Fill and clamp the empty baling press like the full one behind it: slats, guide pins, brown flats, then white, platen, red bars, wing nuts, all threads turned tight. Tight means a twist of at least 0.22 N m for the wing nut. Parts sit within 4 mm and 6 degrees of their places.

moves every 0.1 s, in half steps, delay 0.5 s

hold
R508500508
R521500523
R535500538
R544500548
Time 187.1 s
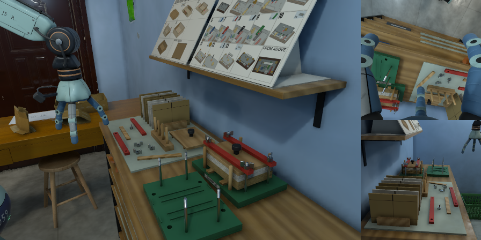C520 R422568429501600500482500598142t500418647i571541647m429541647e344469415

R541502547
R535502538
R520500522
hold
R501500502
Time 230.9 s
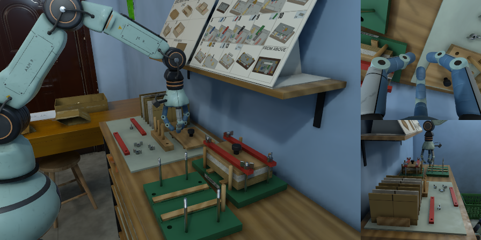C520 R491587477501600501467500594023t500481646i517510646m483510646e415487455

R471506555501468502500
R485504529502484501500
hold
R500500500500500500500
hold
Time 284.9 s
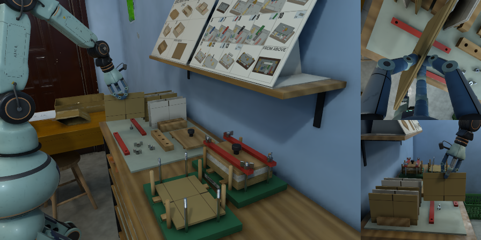C520 R424578555525593527537517409003t500486647i506505646m494505646e359470486

R555498405511530501500
R556498406511528501500
R556496406510528499500
R553494405512530497500
R553492403511532495500
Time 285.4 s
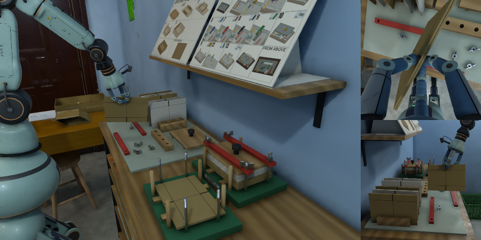C520 R436575527525590535511533406003t500486647i506505646m494505646e353468482

R549490404511532493500
R548490402512532493500
R545490403512532491500
R545488403510534489500
R543488404510532489500
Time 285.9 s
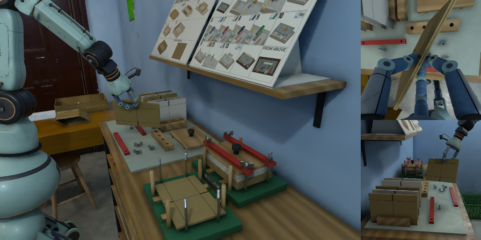C520 R452573498538585537484546413003t500486647i506504646m494505646e358469482

R543488404511532489500
R544488401511534487500
R542488402511534487500
R540490402511534487500
R540492402509534487500
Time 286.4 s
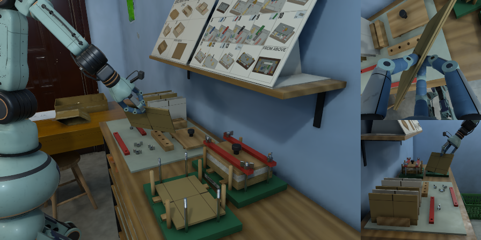C520 R463570474554577533466557425003t500486647i506505646m494505646e365470479

R540494402509534487500
R542494400509534487500
R540498400508534490500
R538504403506534490500
R536512403504532491500
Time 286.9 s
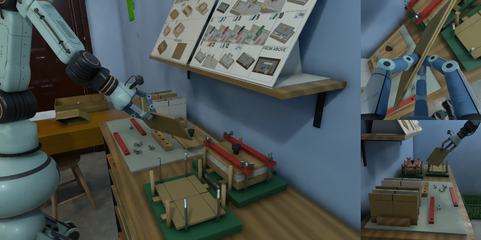C520 R476567443573565520452570447003t500486647i506504646m494505646e373472471

R535516408502530493500
R529516422501526496500
R521512445499520498500
R511506472
R504504493500504500500
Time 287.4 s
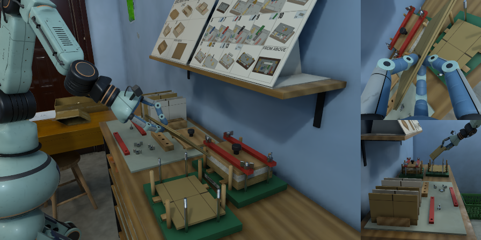C520 R486567415582558500445577468003t500486647i506504646m494505646e383477461

hold
hold
R501498502499500498500
hold
R501510502
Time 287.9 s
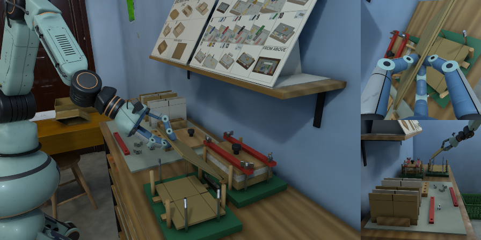C520 R490570404582557491443578475003t500486647i506504646m494505646e388480456

R505530503
R507554502500502500500
R507574502
R507580502
R507576502
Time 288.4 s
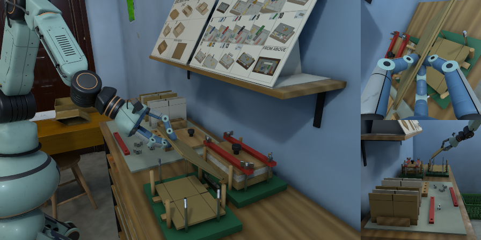C520 R490570405582556490444579475003t500486647i506504646m494505646e389480456

R505560503
R502540501
R501522502t500506497i494496496m506496496
R498506501t500499500i499500500m501500500
Rt500498500i502501500m498501500
